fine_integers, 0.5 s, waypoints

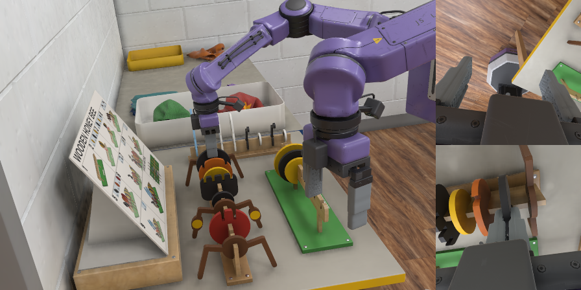R 543 -449 127, 0 0 -100, -32 -95 0, 8. L 591 140 288, 0 0 -100, 0 -100 0, 94. Base. Camera 982 625 688, -36 -83 -42, -90 43 -10
54330,-44876,12664,-30998,5054,46,835,59072,13983,28775,-31414,-10,-3,9400,0,0,0

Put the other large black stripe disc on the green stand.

50654,-42854,22724,-31006,5067,71,47,59025,14016,28795,-31417,-9,-15,9400,4,1,1
